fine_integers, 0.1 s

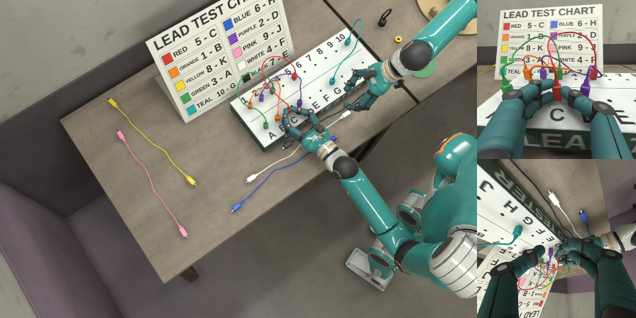R 457 -49 139, 36 34 -87, -68 73 0, 35, tips 0 -27 146, 12 26 147, -12 26 147. L 572 69 70, 98 -20 -7, -21 -98 -7, 7, tips 0 14 144, 12 -11 146, -12 -11 146. Base. Camera 320 608 1351, 21 -24 -95, -77 -64 0
45724,-4916,13935,-9701,24622,2646,3505,0,-2653,14573,1152,2560,14659,-1152,2564,14671,57218,6939,7043,22160,-3077,20761,739,0,1365,14410,1151,-1118,14569,-1152,-1051,14572,0,0,0

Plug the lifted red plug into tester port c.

45795,-4921,13977,-9700,24618,2643,3523,0,-2664,14570,1151,2550,14654,-1151,2549,14665,57282,6862,6179,22301,-3083,20621,0,0,192,13895,1152,-48,14138,-1152,41,14083,0,-8,0
